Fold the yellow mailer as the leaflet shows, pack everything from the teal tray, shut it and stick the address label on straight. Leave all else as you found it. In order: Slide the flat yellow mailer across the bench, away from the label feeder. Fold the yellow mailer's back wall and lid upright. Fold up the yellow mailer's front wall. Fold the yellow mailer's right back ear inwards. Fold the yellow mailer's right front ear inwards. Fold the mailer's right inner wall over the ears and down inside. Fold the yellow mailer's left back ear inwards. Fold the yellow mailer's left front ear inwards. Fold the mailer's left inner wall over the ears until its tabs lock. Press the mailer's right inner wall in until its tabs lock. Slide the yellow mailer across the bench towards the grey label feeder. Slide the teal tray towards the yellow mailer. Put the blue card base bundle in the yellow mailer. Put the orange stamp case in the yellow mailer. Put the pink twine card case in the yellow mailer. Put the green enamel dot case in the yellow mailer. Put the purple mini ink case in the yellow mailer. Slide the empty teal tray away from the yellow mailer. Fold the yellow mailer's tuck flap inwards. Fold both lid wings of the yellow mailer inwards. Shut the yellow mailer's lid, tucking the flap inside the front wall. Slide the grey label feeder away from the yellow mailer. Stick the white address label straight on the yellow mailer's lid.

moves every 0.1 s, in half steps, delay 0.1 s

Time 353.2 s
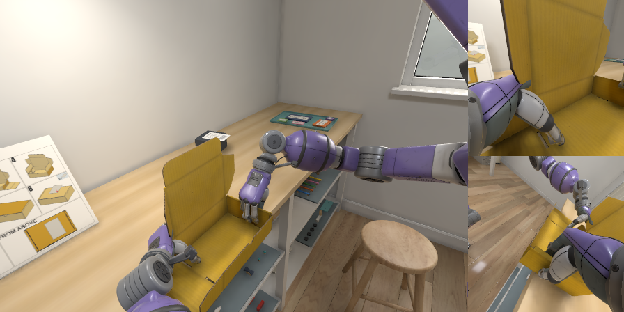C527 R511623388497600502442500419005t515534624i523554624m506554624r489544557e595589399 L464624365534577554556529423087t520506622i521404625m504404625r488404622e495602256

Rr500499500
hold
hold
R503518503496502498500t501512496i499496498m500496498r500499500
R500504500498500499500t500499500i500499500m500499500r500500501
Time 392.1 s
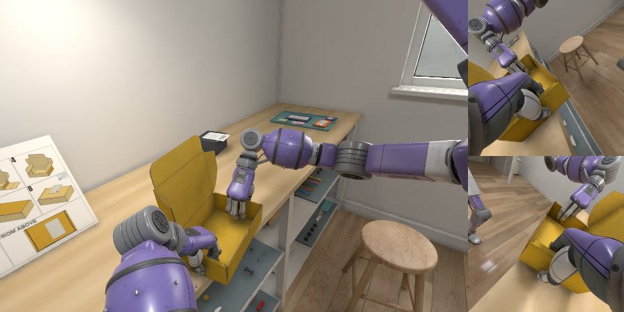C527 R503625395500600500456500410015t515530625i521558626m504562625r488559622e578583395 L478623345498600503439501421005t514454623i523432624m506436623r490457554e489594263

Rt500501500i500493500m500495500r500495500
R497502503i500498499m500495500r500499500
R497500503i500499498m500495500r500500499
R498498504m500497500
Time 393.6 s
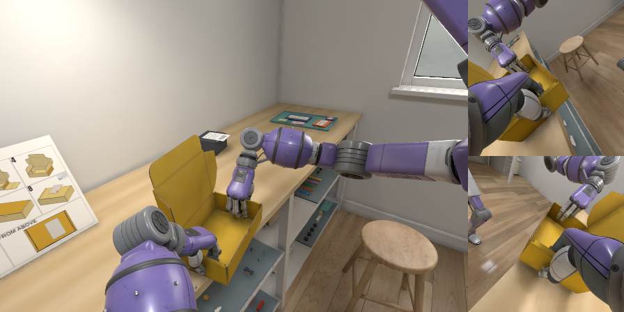C527 R503625396500600500456500410003t515534624i522552626m506553624r487553621e578583395 L478623345498600503439501421005t514454623i523432624m506436623r490457554e489594262

R497510501t504531486i497479490m499494497r501497499
R497512501t504528488i497480491m499495497
R497512503t504527489i498481492m499495498
R497512501t504525490i498482492
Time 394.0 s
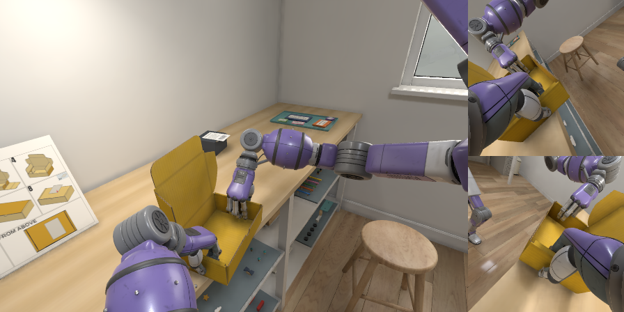C527 R503626396500600500456500410003t515534624i522552626m505553624r488554621e578583395 L478623345498600503439501421005t514454623i523432624m506436623r490457554e489594263

R497512501m500496498
R497516503t504524491m501496498
R495518502i500483493r500498499
Rt504523491
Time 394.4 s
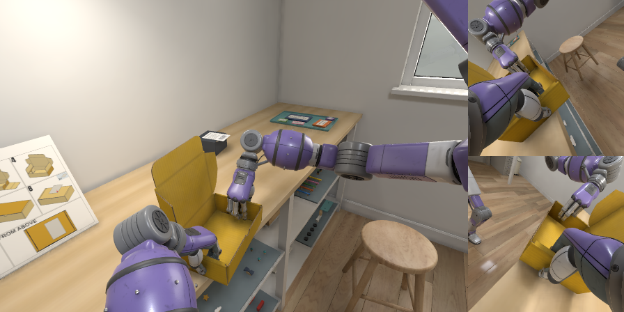C527 R503626395500600500456500410004t514534624i519552626m504553624r488553621e578583394 L478623345498600503439501421005t514454623i523432624m506436624r490457554e489594263

R497520503
Ri496484493
Ri495485494m500498499
hold
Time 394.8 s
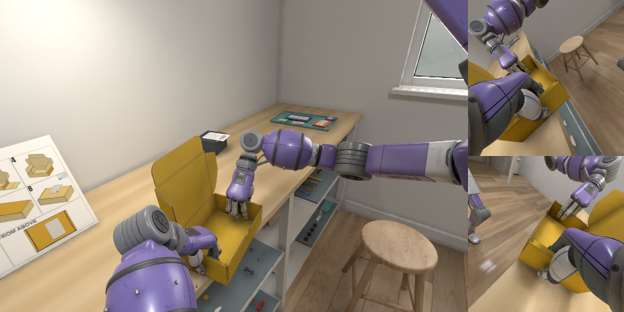C527 R503626396499600500456500410004t516533624i523551626m504553624r488553621e578583394 L478623345498600503439501421005t514454623i523432624m506436624r490457554e489594263

Rt502523492
Rt503523492m500496498
R497518503t503518494i502487495m500497498r500499500
R497512501t501506499i501496499m500499500
R501506498t501500500i500501500m500501500r500501500
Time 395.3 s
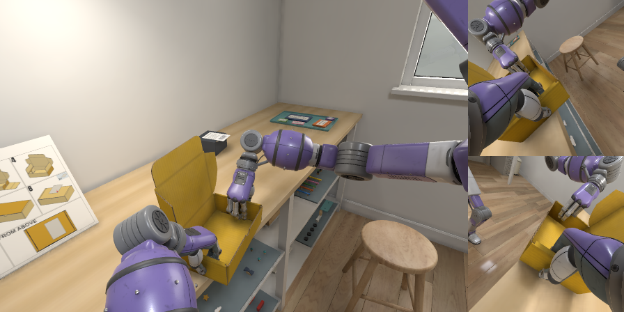C527 R503626395500600500456500410004t514533624i519551626m504553624r487553621e578583394 L478623345498600503439501421005t514454623i523432624m506436624r490457554e489594263

R501504498t500499500i499501500m500502500r500502500
R498502499t501499499i499502500m500503500r500503500
R497500501t501499499i499503500m500503500r500503500
R497494501t501496499i498511501m500506500r500506500
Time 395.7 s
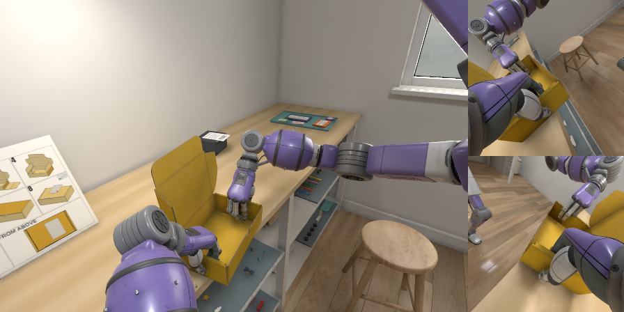C527 R504626395500600500456500410009t513530624i518552626m504555624r487556621e579584395 L478623345498600503439501421005t514454623i523432624m506436624r490457554e489594263

R501480503t502491500i500520500m500511501r500510500
R503466503t501490500i502524498m500512501r500511500
R504460502t501495501i502514498m500509501r500510500e507480514
R502458501t500501500i503504499
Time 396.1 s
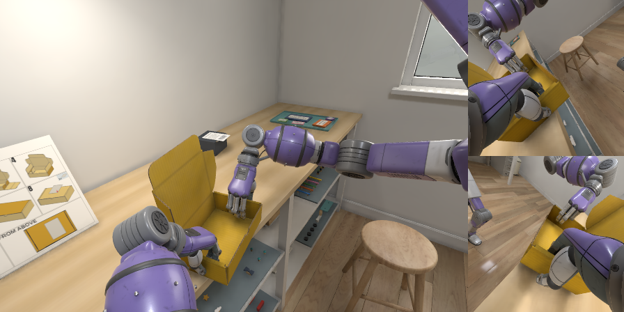C527 R504621395500600500456500410033t515521624i518571625m504567625r487566621e580583396 L478623345498600503439501421005t514454623i523432624m506436623r490457553e489595262

R503460503i502497500
R503462503
R501476503
hold
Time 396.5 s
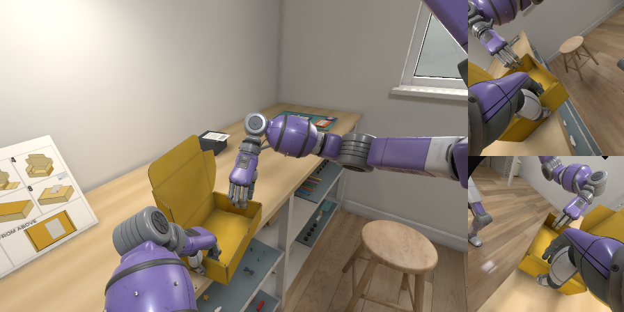C527 R506612395500600501456500410032t515523624i521570625m504570625r487571621e581579398 L478623345498600503439501421005t514454623i523432624m506436623r490457553e489594262

R497502501
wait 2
Rt500496501i501505502m500502500r500499500
Rt500486502i501517502m500511501r501488495
Rt500474501i502524501m501524501r502472475
Rt500470498i502529497m502531500r502472459
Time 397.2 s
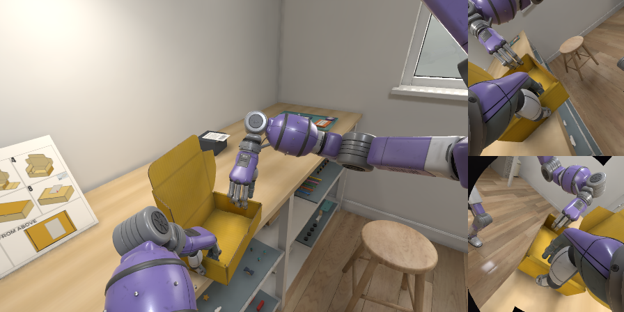C527 R506612395500600500456500410048t515515626i522581627m504576626r488563618e581578398 L478623345498600503439501421005t514454623i523432624m506436623r490457553e489594262

Rt501477497i502520497m502526499r502483455
Rr501495472
Rr500500486
Rt500499500r500500495
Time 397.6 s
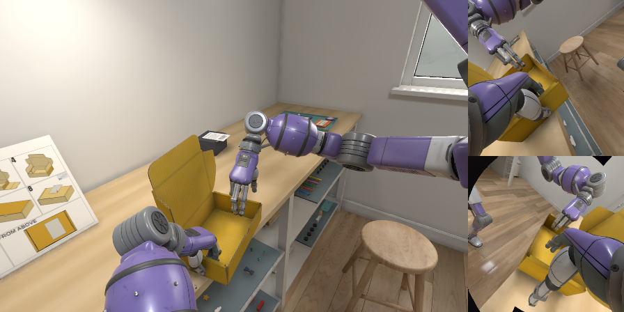C527 R506612395500600500456500410096t515488623i524606624m506606626r490539570e581578398 L478623345498600503439501421005t514454623i523432624m506436623r490457553e489594262

Rt500502501i500494501m500497500r500501497
R496504505498498499500t500508501i500488501m500492499
R494504508498496499500t500512502i500486501m500488500
R495504507t499512501i500488500m500489500
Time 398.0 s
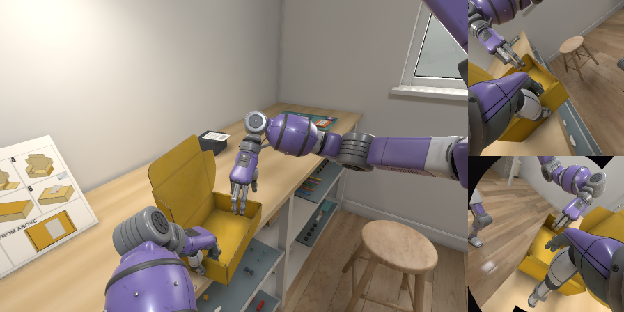C527 R506612396500600500456500410091t516493624i524596626m506601625r490540566e580578398 L478623345498600503439501421005t514454623i523432624m506436623r490457553e489594262

R496506505t499512500i500489500m500488500
R497512503t500510500i500489500m500488500
R497516501t500510500i500488500m500488500
R497520501t500510500i500488500m500488500
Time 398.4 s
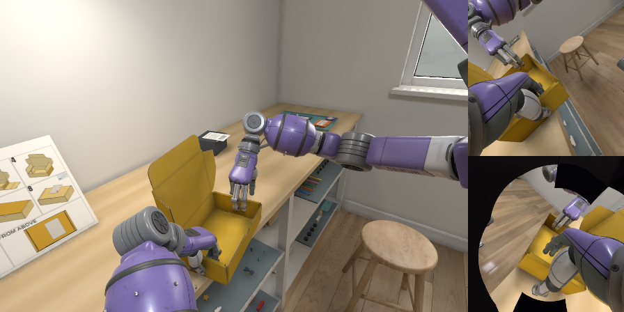C527 R505613396500600500457500410065t515506625i524584626m506588625r490540566e580578398 L478623345498600503439501421005t514454623i523432624m506436623r490457553e489594262

R497524501t500510500i500488500m500488500
R497526501t500509500i500487500m500488500
R497524503t500510500i500489500m500488500
R497520503t500510500i500494500m500489500
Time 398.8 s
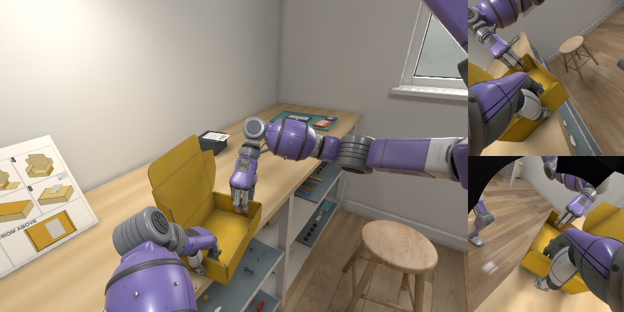C527 R506617396500600500457500410039t515517625i524569626m506573626r490540566e580580397 L478623345498600503439501421005t514454623i523432624m506436623r490457553e489595262

R497516501t500512500i500497500m500494500
R497510501t500504499i500497499m500498499
Rt502517495i499490497m500491497r500500498
Rt503529488i498484494m500484493r500500497
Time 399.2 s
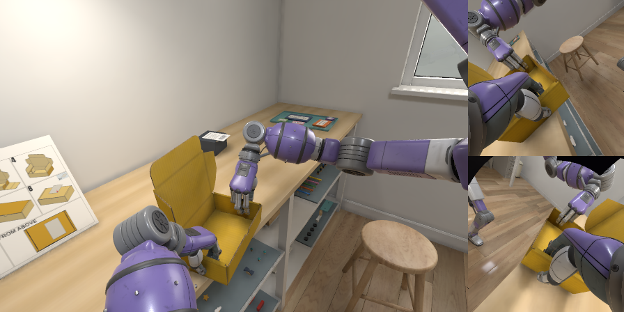C527 R506620396500600500457500410018t515529625i524562626m506563625r490540566e580581397 L478623345498600503439501421005t514454623i523432624m506436623r490457554e489594262

Rt504531487i497480493m499483493r500500497
R498504504t502519492i497484495m499489495r500500497
R498508504t501511496i497489497m499493497r500500497
R499512506t500503499i498493498m501497499r500500497
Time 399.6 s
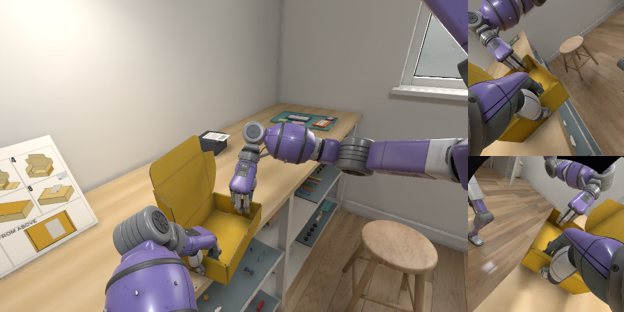C527 R505620396500600500457500410004t516538622i525557625m505557624r490540563e580581397 L478623345498600503439501421005t514454623i523432624m506436623r490457554e489594262

R499514506t500499500i499495498m501499500r500500497
R499514506t500498501i499496499m501500500r500501497
R499518506t500497501i499497499m500501500
R501518507t500496501r500502499
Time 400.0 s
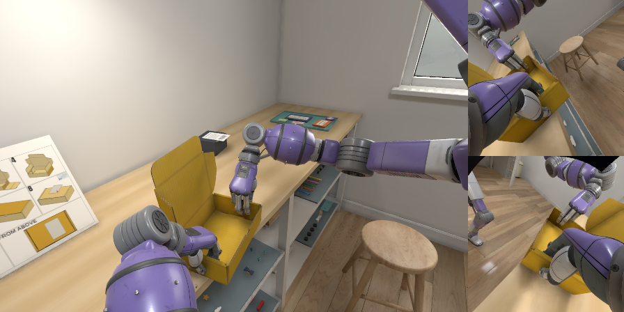C527 R505622396500600499457499410007t516535623i524557626m507558624r490541558e580582396 L478623345498600503439501421005t514454623i523432624m506436624r490457554e489594263

R501518507i500498499r500500502
R501522509t499498501i500505500m500503501r500498509
R501526509i500505500r500498511
R497504503498500499500i500505500r500499511 L497502503500500500500
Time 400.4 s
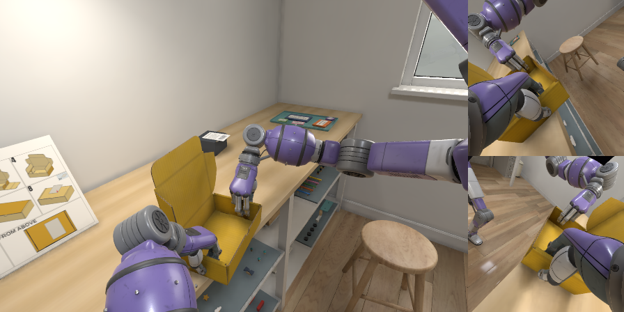C527 R505622396499600500458499409012t516532624i524558625m506559624r490542557e580582396 L478623345498600503439501421005t514454623i523432624m506436624r490457554e489594263

R496504500499500497500i500502500r500500510
Ri500499500r500500507
Ri500499500r500501506
hold
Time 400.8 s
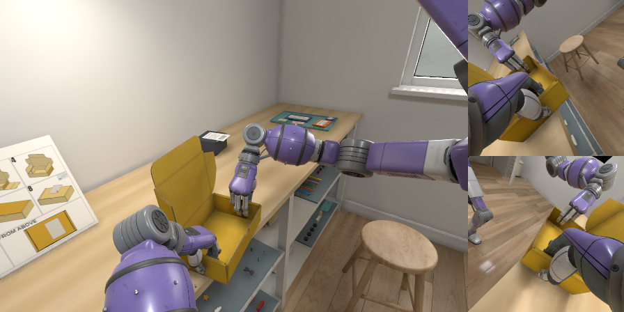C527 R505622396498600500458499409015t515532624i524563625m506562625r490539566e581582397 L478623345497600503439501421005t515453623i523431625m506435624r490456555e489594263

R501512498 L500508500497500497500
R504524502498500495500 L502524496495500496500
R505534504499502493500 L501536492493500495500
R507538505r500501504 L501538492
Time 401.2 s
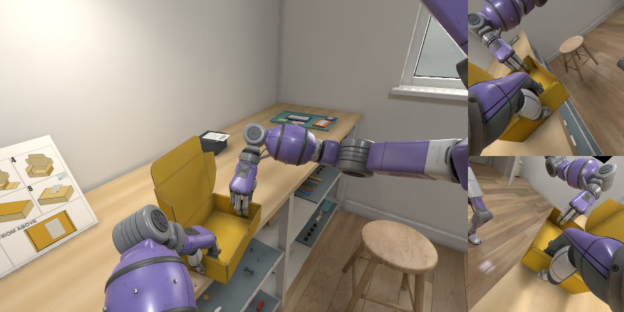C527 R505622396498600499457498410015t515532624i524562625m506562625r490540566e580582396 L478623345498600503439501421005t515454623i523431624m506435624r490456555e489594263

R507542505
R507544505
R506546507r499500506 L501538492492498494500
R508546508
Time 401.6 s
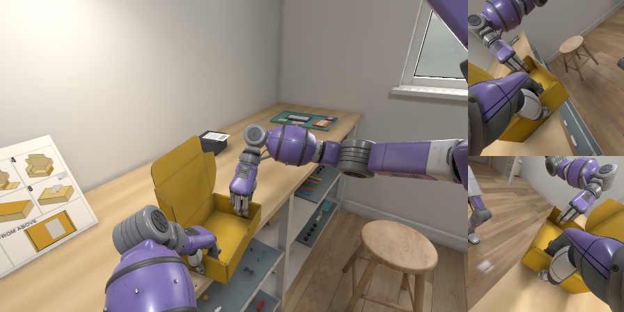C527 R505622396496600500457498410015t515532624i524562625m506562625r490541563e580582396 L478623345498600503439501421005t515454623i523431624m506435624r490456555e489594263

Rr499499508
Rr500499509
Rr500499510
hold
Rr501499511
Rr501499511
hold
R508542508t500504500i500496500m500496500r500499506 L501534494493496495500
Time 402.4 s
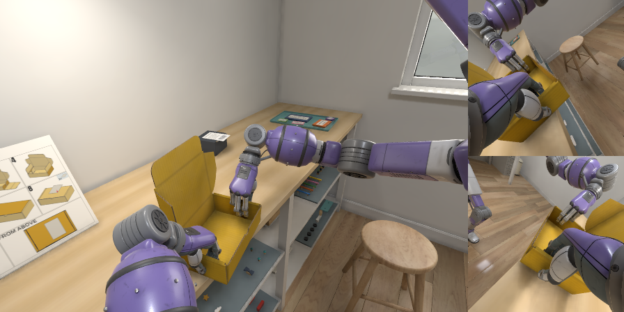C527 R504622396495600501457499410015t515532624i524562625m506562625r490540563e581583396 L478623345498600503439501421005t515454623i523431624m506435624r490456555e489594263

R506534507t500505500i500495500m500495500r500500504 L503526499493486495500
R504524506i500495500m500495500r500500503 L503518503494478493500
R504514506498500490500t500504500i500495500m500495500 L503512508494474493500t503483492
R502508505497500492500t500501500i500499500m500499500 L502506510495474496500t503482492
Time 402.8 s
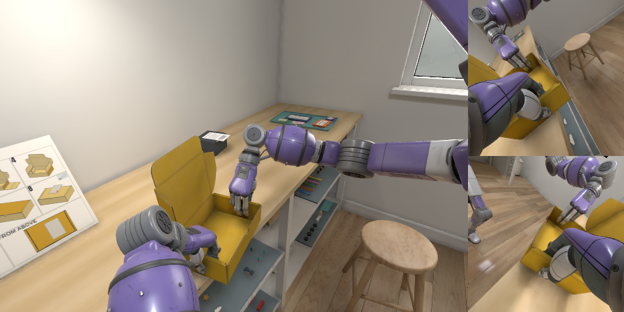C527 R504622396497600500457499410008t515535625i524558626m507558626r490541563e580582396 L478622346499600501447500415005t514455624i523433624m506436624r490456555e490595262

R501504503t501509497i499495498m499496497r500500501 L501502509497480497500
R501502503t502516494i498492496m499492495r500501498 L501500509500488496500t504480492
Rt503520492i498490496m499490495r500500497
Rt503520492i498492497m500492496r500500497 L501500503
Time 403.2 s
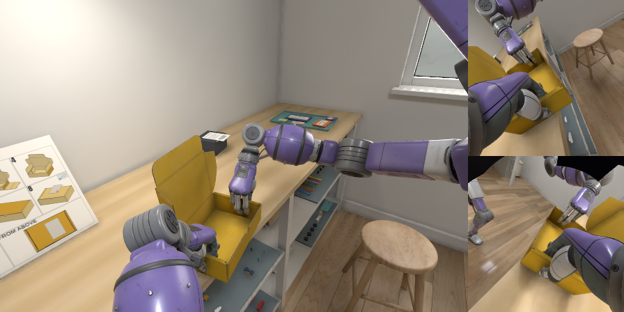C527 R505622397500600500457499410005t515536624i524556625m506556625r490541562e580582396 L479622347499600499457499410006t514456624i523435624m506436624r490456556e490596261

R499494497t503521492i498492497m500492497r500500497 L500496500
R499490497498502499500 L497492503
R499492493500508500500r500501497 L487492505501504498500
R499498491500512500500m499492496 L476496510501512498500
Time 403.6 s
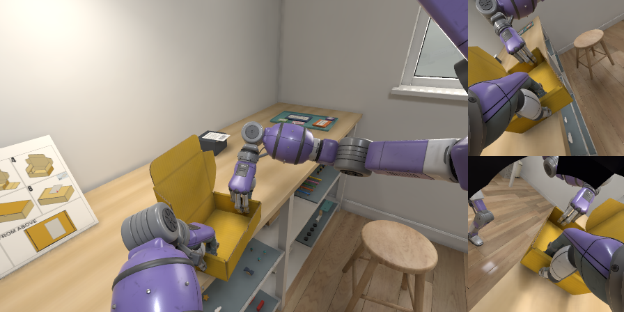C527 R505621397500600499455500411004t515536624i523555625m507556625r490541559e580581396 L477621347500600499456499410005t514455624i523434624m506435624r490456556e490595263

R498502490500516500500 L471500512501516498500
R495502491498516499500t503520492r499501498 L473500512500516500500
R496500490498516499500 L473500512502514501500
R496500490500516500500 L473500512503514499500
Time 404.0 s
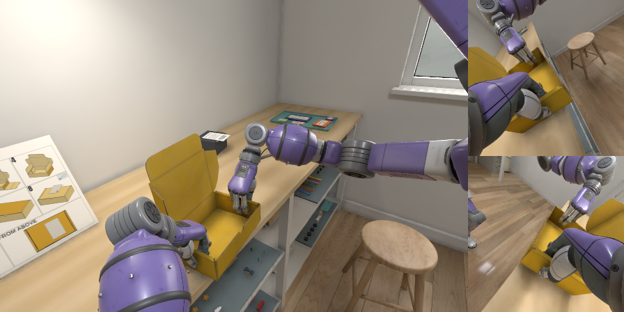C527 R504621395501600499447500415004t515536624i523555625m506555625r490542556e582583397 L472621349500600499447499415005t514455624i523434624m506435624r490456556e488592267

R496500490499516502500 L473500512501514498500
R495500491499514502500 L477500512500514500500
L488500508
hold
